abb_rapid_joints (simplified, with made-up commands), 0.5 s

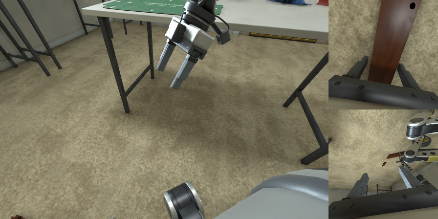R joints 134 57 -124 110 -46 67 131, 399 -171 693, 0 48 -88, -100 0 0, 80. L joints 4 32 -62 32 -104 19 -9, 160 400 28, 0 0 -100, 0 -100 0, 78. Torso joints 17. Base. Head -24 46. Camera 114 -33 891, 64 -28 -72, -41 -91 0
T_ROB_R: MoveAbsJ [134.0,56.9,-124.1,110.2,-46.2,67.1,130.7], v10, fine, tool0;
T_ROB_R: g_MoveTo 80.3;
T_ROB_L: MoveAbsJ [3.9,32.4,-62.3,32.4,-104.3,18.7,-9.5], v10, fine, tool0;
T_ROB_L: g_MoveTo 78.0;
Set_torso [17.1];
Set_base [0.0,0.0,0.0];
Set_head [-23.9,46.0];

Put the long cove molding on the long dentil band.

T_ROB_R: MoveAbsJ [134.1,56.9,-124.0,110.1,-46.2,67.2,130.7], v10, fine, tool0;
T_ROB_L: MoveAbsJ [4.1,32.4,-62.5,32.6,-104.7,18.8,-9.0], v10, fine, tool0;
T_ROB_L: g_MoveTo 49.5;
Set_head [-23.8,46.0];
